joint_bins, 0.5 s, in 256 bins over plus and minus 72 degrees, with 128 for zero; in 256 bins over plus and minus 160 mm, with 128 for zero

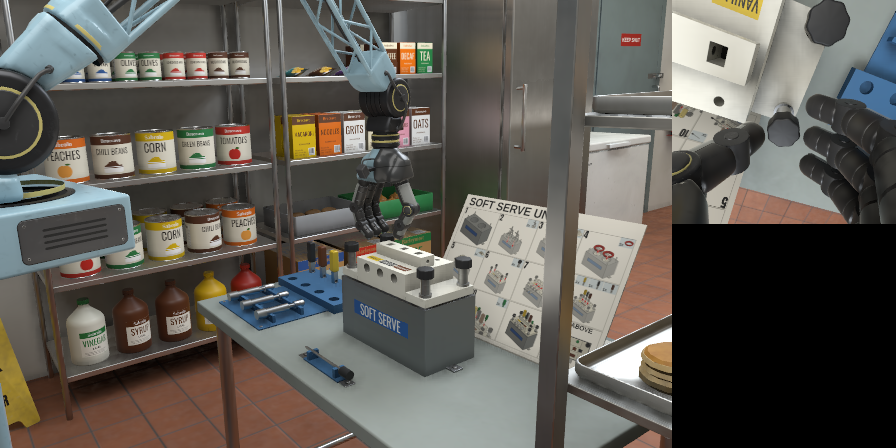R joints 15 45 10 96 -11 40 -94, 764 -93 215, 0 0 -100, -9 100 0, 34, tips 0 -29 176, 30 27 178, 0 28 178, -30 27 178. Torso joints 615. Base. Camera -203 -892 527, 69 68 -23, 70 -72 -3

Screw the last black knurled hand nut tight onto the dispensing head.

144 133 150 128 103 131 50 56 128 128 128 128 128 128 128 128 128 128 128 128 129 128 128 128
